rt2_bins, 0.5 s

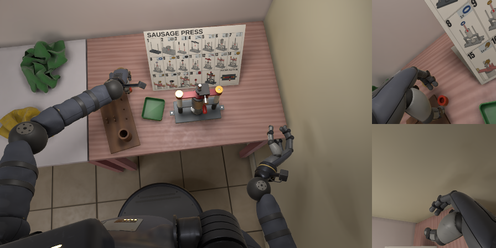R 353 -509 1000, 100 -4 -6, -6 -93 -35, 35, tips 15 22 125, 24 72 125, 6 72 125, -10 40 66, -21 39 60. L 662 30 821, 0 -1 -100, -100 0 0, 45, tips 15 -17 124, 24 -77 126, 7 -77 125, -10 -40 66, -21 -39 59. Base. Camera 169 -174 1869, 27 -3 -96, -11 -99 0

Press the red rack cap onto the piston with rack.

0 128 128 128 128 128 128 163 128 128 128 128 128 128 128 128 128 128 128 128 128 128 128 128 131 119 128 128 129 137 128 128 128 128 128 128 128 128 128 128 128 128 128 128 128 128 128 128
